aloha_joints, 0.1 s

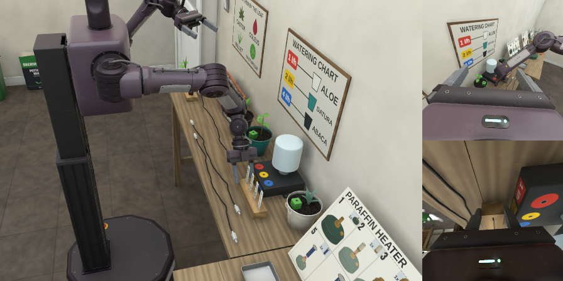R joints 89 4 -141 67 -71 5 -115, 517 -228 33, 0 -53 -85, 100 0 0, 50. L joints 13 58 24 135 -63 16 -93, 445 157 488, 52 -81 -25, -84 -54 2, 110. Torso joints 794. Base. Camera 81 -1251 1000, 23 78 -58, 97 -26 3
[0.219, 1.019, 0.416, 2.352, -1.096, 0.276, -1.617, 1.00, 1.552, 0.062, -2.455, 1.162, -1.243, 0.083, -2.000, 0.45, 0.794, 0.000, 0.000, 0.000]

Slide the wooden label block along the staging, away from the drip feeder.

[0.215, 1.017, 0.418, 2.352, -1.097, 0.276, -1.620, 1.00, 1.538, 0.188, -2.402, 1.190, -1.259, -0.013, -2.078, 0.36, 0.795, 0.000, 0.000, 0.000]
